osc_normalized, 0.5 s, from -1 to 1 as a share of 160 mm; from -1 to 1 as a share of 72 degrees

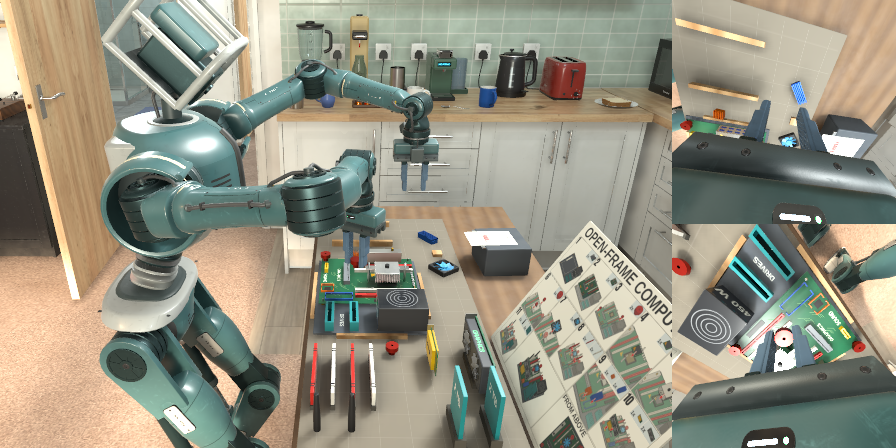R 399 -57 124, 0 0 -100, -86 51 0, 23. L 554 268 167, 1 0 -100, 100 0 1, 38. Base. Camera 376 -1080 683, -2 91 -42, 100 2 0

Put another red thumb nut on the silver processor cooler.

[0.165, 0.351, -0.046, 0.001, 0.007, 0.028, 1.00, 0.000, 0.000, 0.000, 0.000, 0.000, 0.000, 0.32, 0.000, 0.000, 0.000]
